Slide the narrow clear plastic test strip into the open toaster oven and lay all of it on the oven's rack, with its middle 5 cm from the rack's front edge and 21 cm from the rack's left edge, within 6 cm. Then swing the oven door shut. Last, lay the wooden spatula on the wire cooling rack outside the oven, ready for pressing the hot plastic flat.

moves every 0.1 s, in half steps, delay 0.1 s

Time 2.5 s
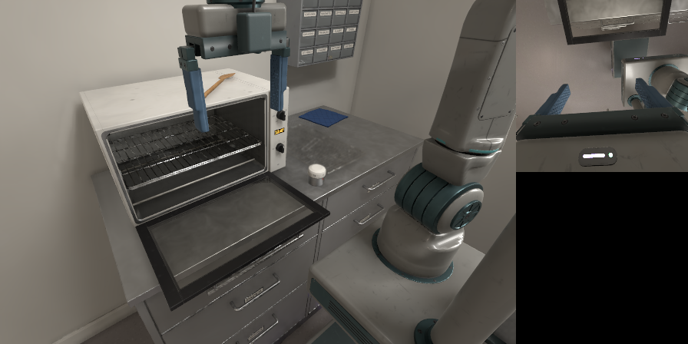C535 R493537332500600499582500558110e580488345

hold
R510508512500494500500
R523518532500486500493
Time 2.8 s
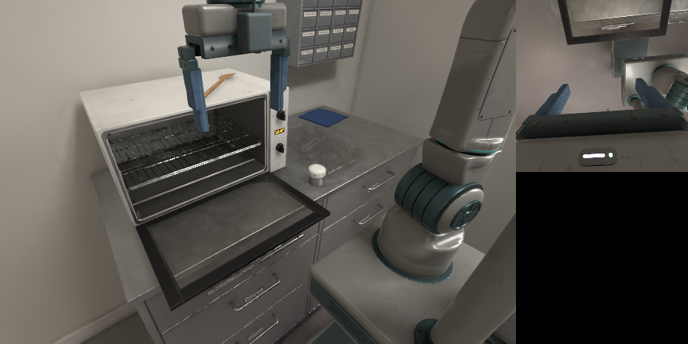C535 R493537332500600499581500558110e580488345

R543532556500476500500
R558542577500470500495
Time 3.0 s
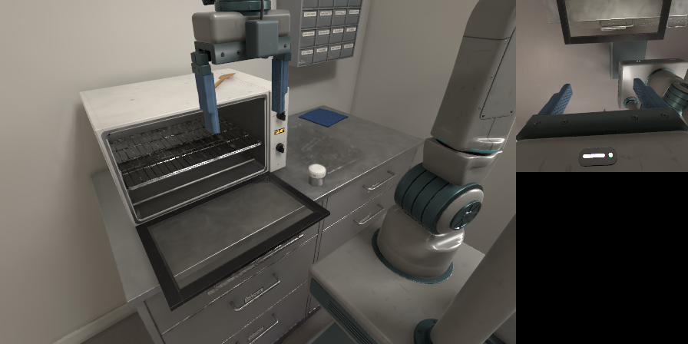C535 R496539335500600499578500563103e582488346

R565550586500464500500
R568552591500462500495
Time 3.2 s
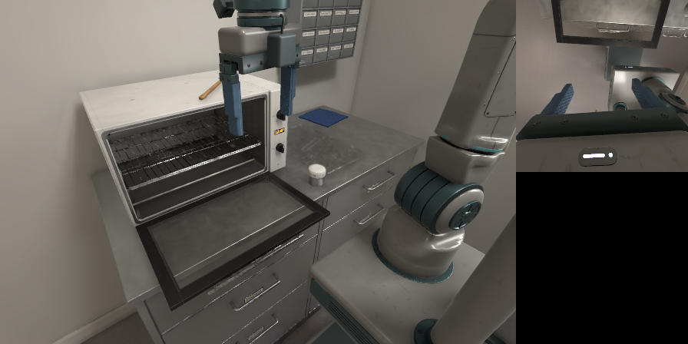C535 R502544344500600499570501571098e588488349

R570552591500460500500
R570552591500460500495e564512529
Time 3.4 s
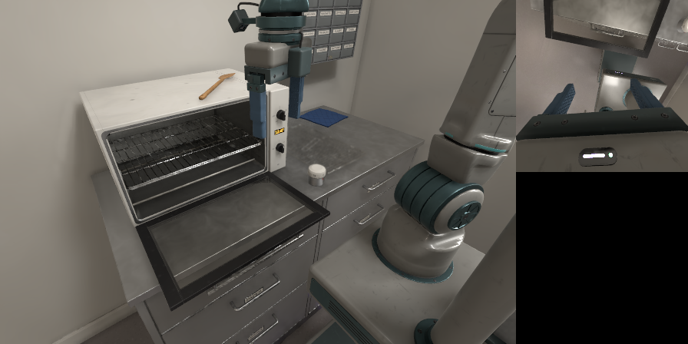C535 R509549353500600499560501580093e595489351

R569552593502460498500e560514530
R567554593502460498495e556516530
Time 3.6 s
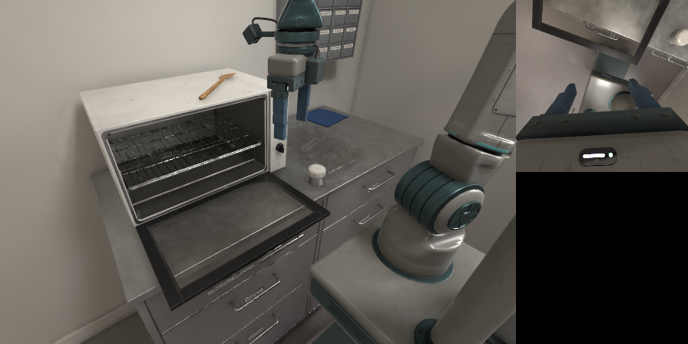C535 R516554362500600499548501588088e602490354

R567554593500460500500
R567554593500460500496
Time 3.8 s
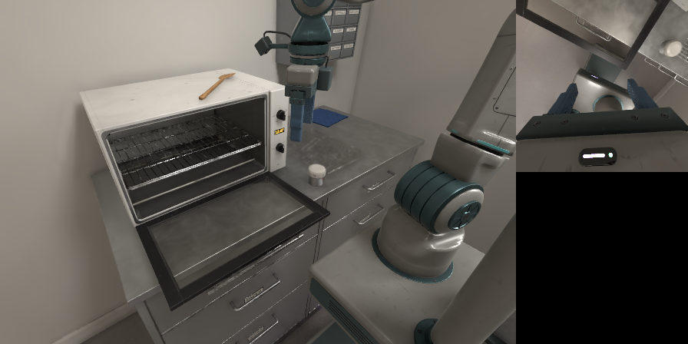C535 R523560371500600499535501594083e608492357

R565552594500460500500
R563552594502460498495e534516526
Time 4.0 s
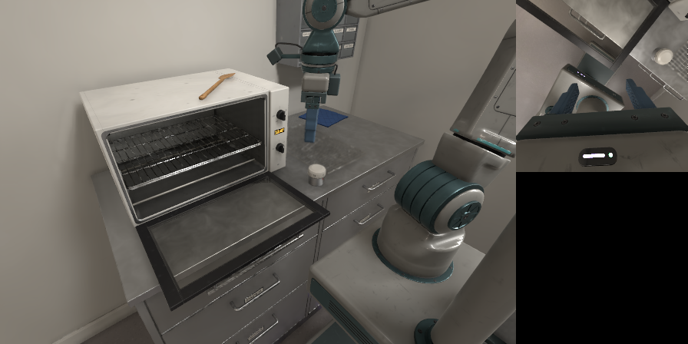C535 R529565381500600499522501598079e613494359

R559552597502462498500e528516529
R554554600502462500496e517514531
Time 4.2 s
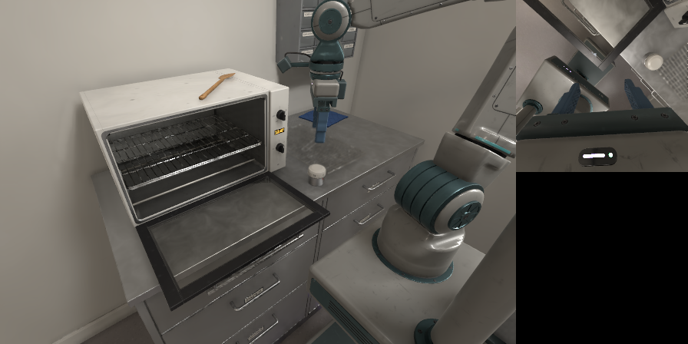C535 R536571390500600499508501600074e617495361

R549554604500464500500e507510532
R545552605500464500496e499510540
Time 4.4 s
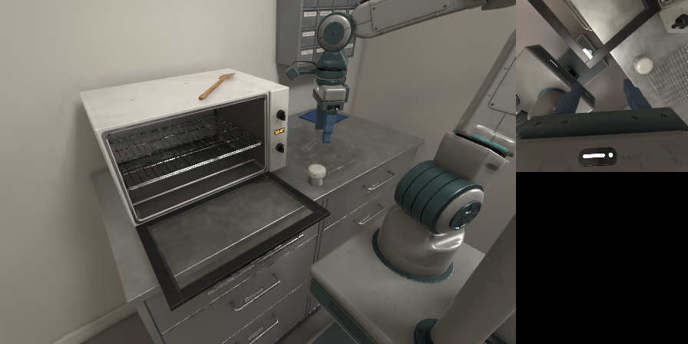C535 R541576401500600499495501600070e619497365

R540552608502466500500e496514550
R536552610502466500496e498520562
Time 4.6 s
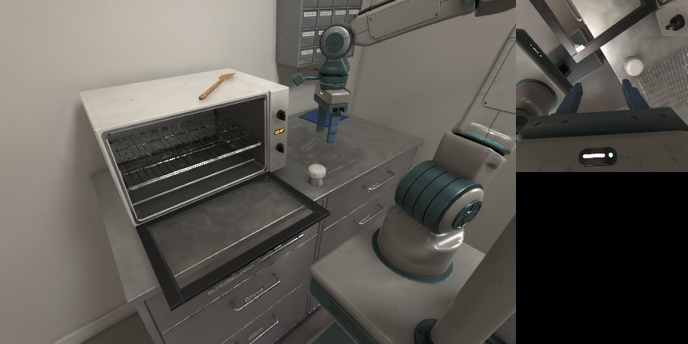C535 R546582411500600498483502599066e619498369

R532552611502468500500e501530575
R525552614502468500496e507540588
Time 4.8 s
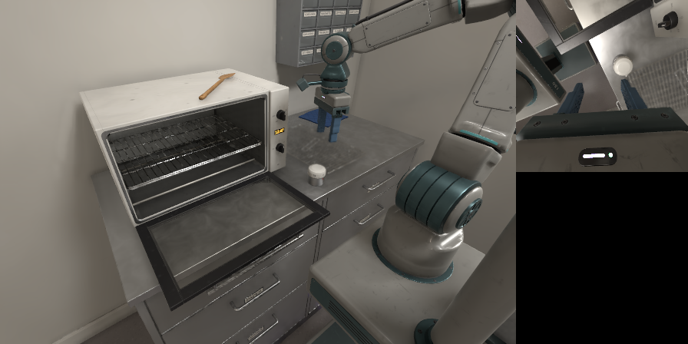C535 R549587422500600498472501596062e619500375

R521550615502470500500e510552595
R519550617502470498497
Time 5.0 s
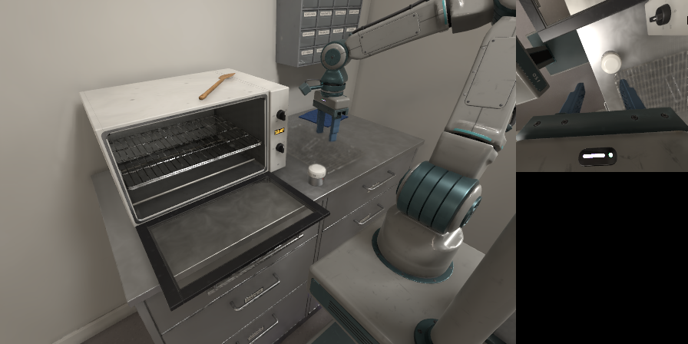C535 R551591430500600499464501593058e620504384

R514550618502472498500
R508548619504474501497
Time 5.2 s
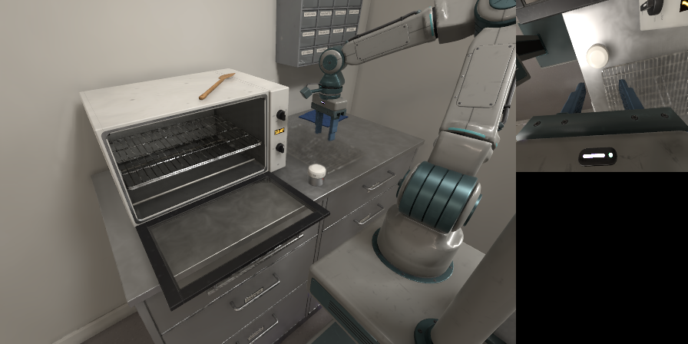C535 R554598445500600499452501588055e621510393

R506548621504474501500
R504546620502474500497
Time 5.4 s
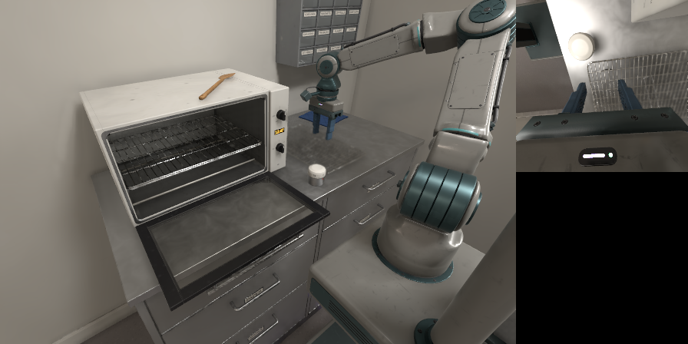C535 R555603456500600499444501583052e621517403

R502548620502474500500
R502548620502476500497
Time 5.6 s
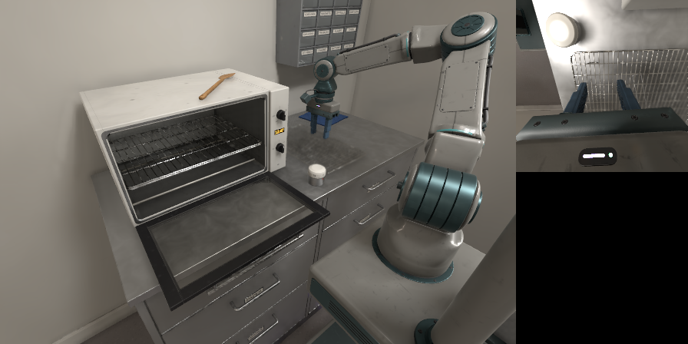C535 R556608468500600499436501577049e620525411

R504546618502476500500
R503544616502476500500
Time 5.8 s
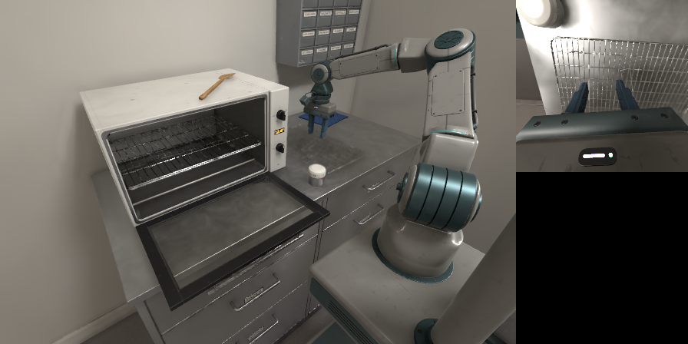C535 R556613480500600499430501571046e618533419

R501538602502480500500
R502530582502484500500
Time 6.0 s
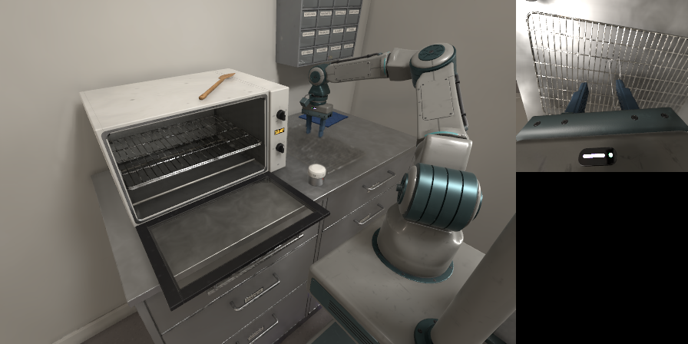C535 R557618491500600499424501565046e615541425

R501516553502490500500
R500506526502496500497
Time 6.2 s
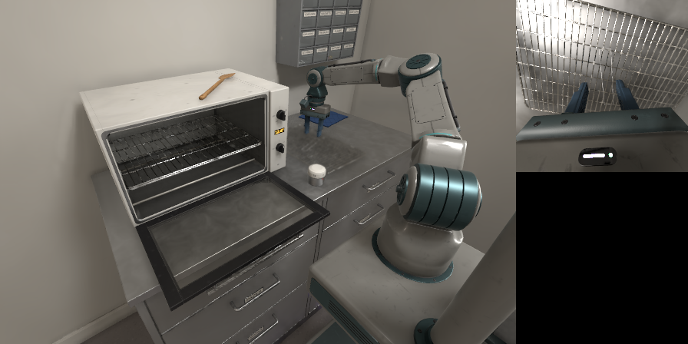C535 R557621498500600499421501561046e611547429

R499498508502500500497
hold
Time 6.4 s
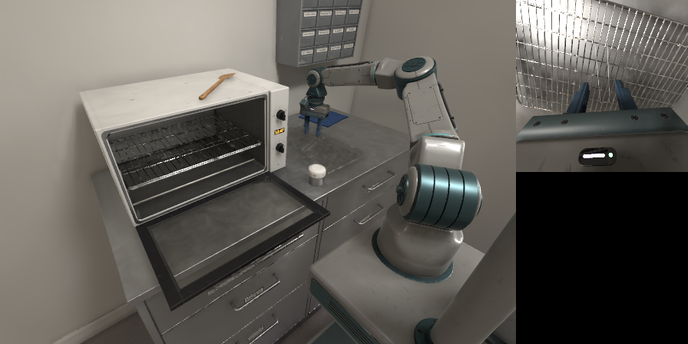C535 R557621500500600499420501560043e609550431

R500498500502500500500
hold
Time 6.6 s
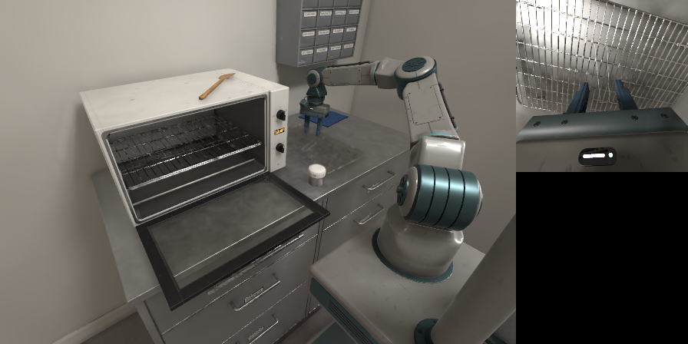C535 R557621500500600499420500560043e609550431

hold
R500502502500500500496
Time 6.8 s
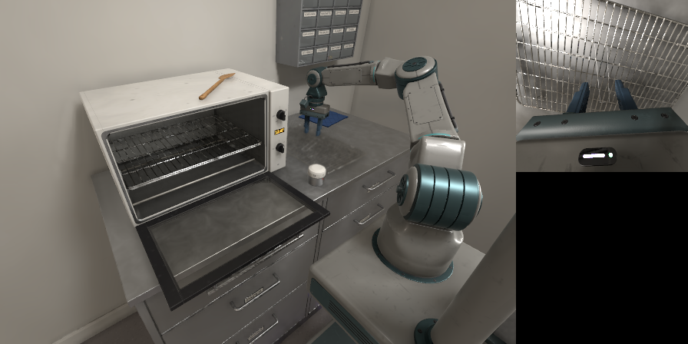C535 R557621500500600500420500560043e609549431

R501520504500502500500
R501538506500502500497
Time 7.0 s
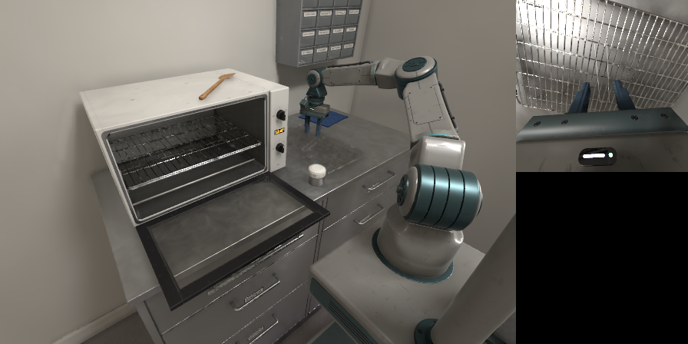C535 R557621500500600500420500560039e609550431

R501546506500502500500
R501542504500502500500
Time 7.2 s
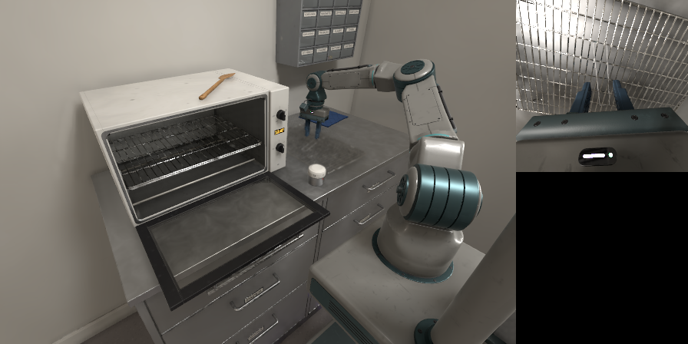C535 R557626501500600500421500561036e609552431

R502536502
R500530502
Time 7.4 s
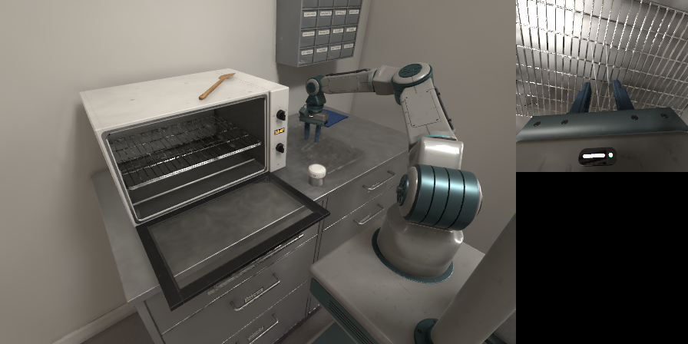C535 R557630501500600500421500561036e609554432

R500528500
R500526500
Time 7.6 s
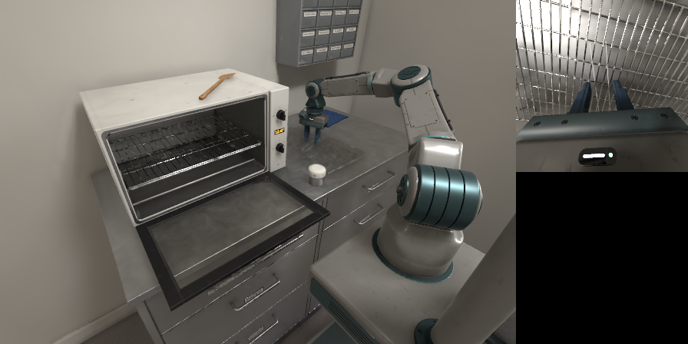C535 R557633502500600500421500561036e609556433

R500516500
hold
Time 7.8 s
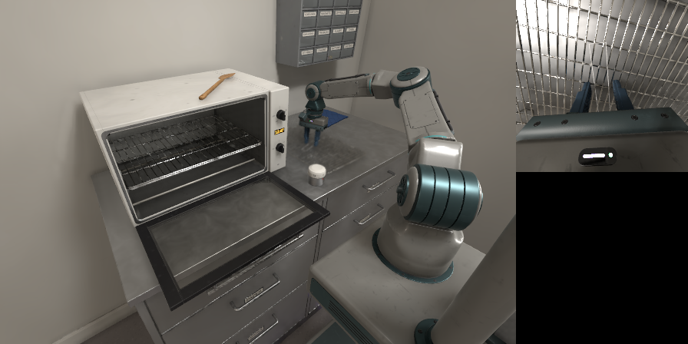C535 R557634501500600500421500561036e609557433

hold
R500512500500500500477
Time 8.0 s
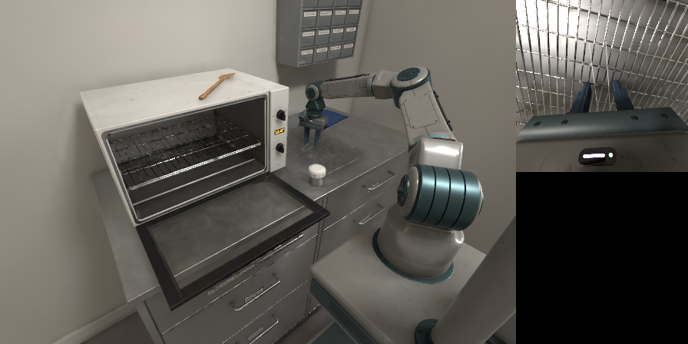C535 R557634501500600500421500561036e609557433

hold
hold
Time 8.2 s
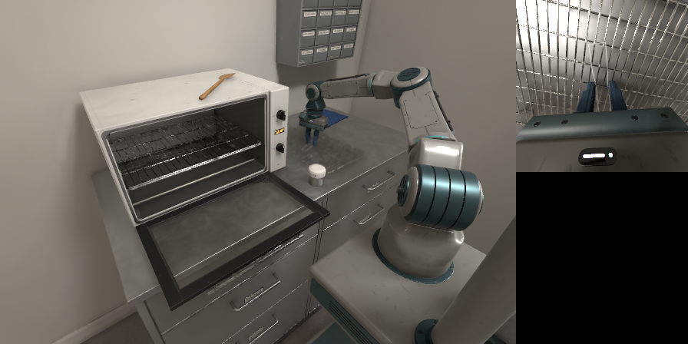C535 R557634501499600500421499561013e609557433

hold
R500500500
R500480500
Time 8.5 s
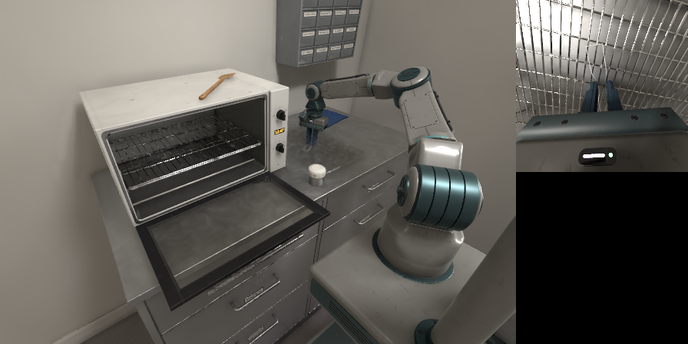C535 R557634501500600500421500561014e609557433

R500458500
R500442500
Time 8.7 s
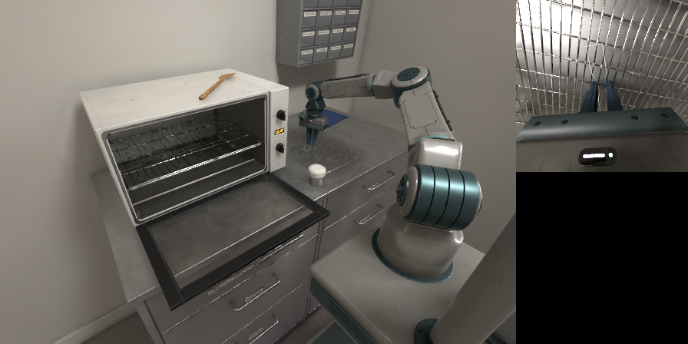C535 R557634502500600500421500561014e609556433

R500454500
hold
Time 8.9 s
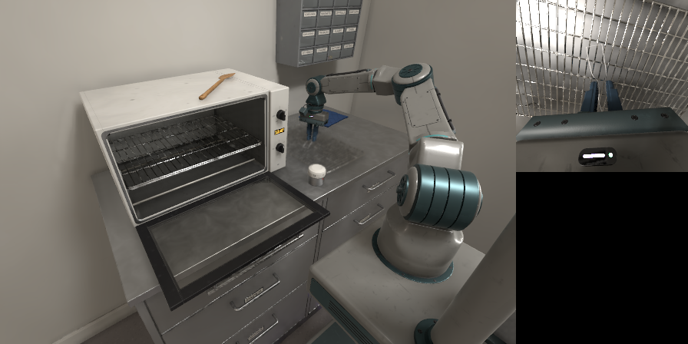C535 R557629501500600500421500561014e609554432

R500494500
hold
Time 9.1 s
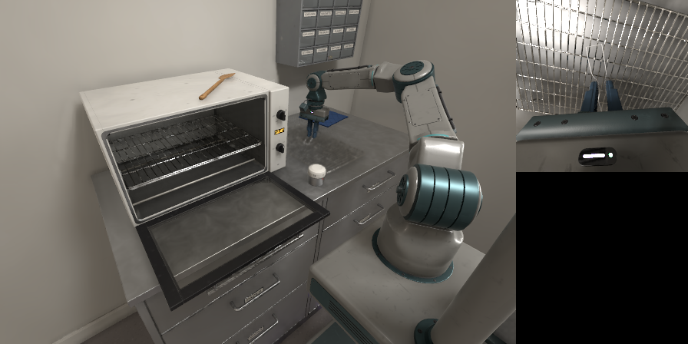C535 R557625502500600500421500561014e609552432

hold
R499494471502504500500
R496486442504506503500
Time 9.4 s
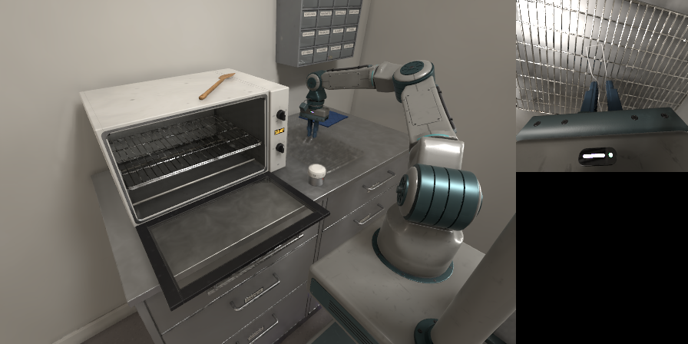C535 R557625502500600500421500561014e609552432

R495474412505510505500e550436454
R493470397505512507500e550426444
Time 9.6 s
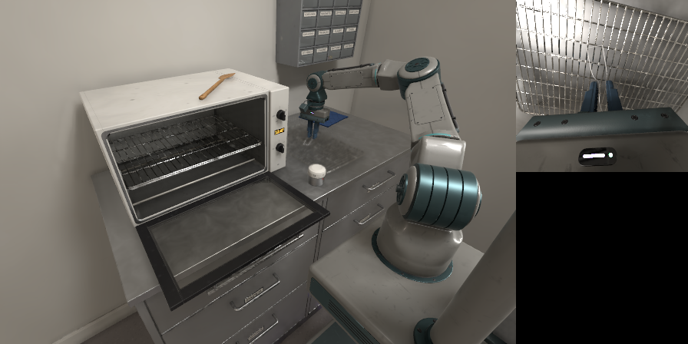C535 R557624496499600501422498563014e613548429

R491470387505514507500
R491470383505514507500
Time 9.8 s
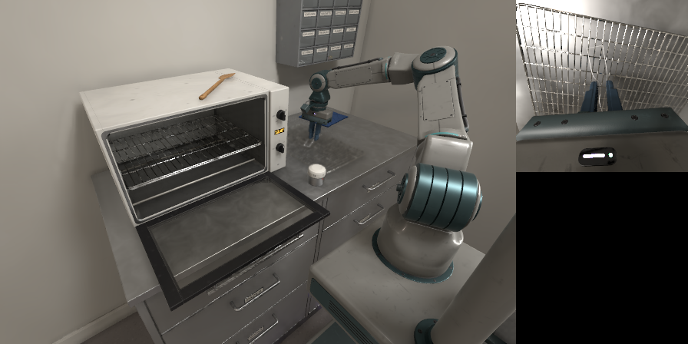C535 R556621487497600504425495566014e618541424

R491470383505512507500
R491468383507512507500
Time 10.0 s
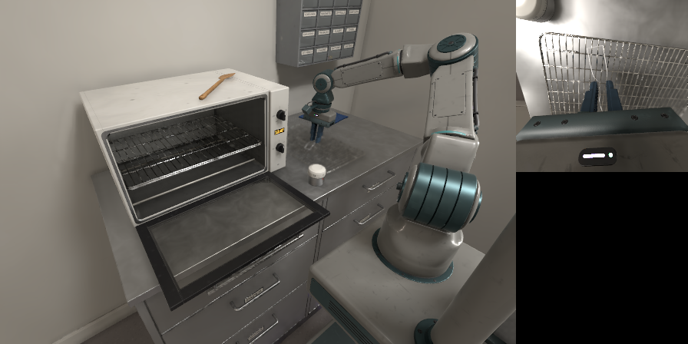C535 R555618475495600506429492570014e622533417

R491468385507514507500
R489468385505514507500
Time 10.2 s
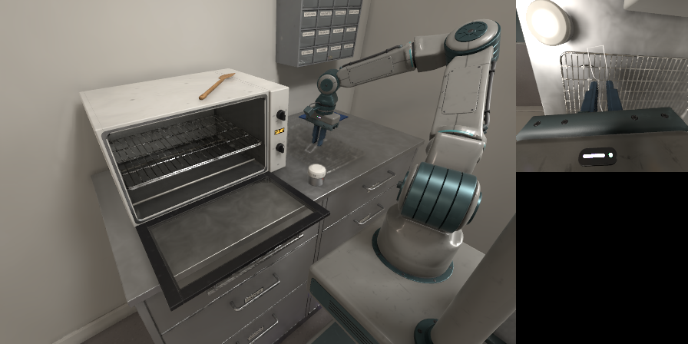C535 R554615463493599509432489572014e625526410

R483466386505512507500
R476466388507510509500
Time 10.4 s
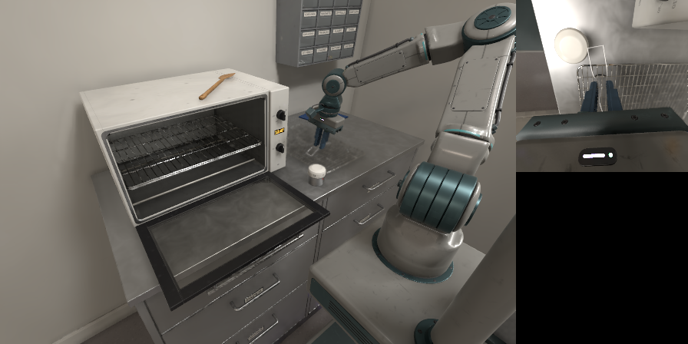C535 R553612452492599512436486575014e626519401

R463466392510510510500
R452466399510510510500
